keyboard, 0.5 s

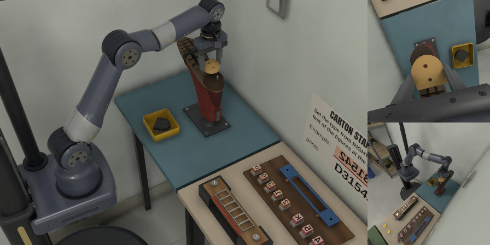R 67 1021 1314, 0 100 0, -86 0 -51, 59. Base. Camera 1342, -2 71 71, 100 3 0

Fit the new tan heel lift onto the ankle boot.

> d12 f14 e1 x10
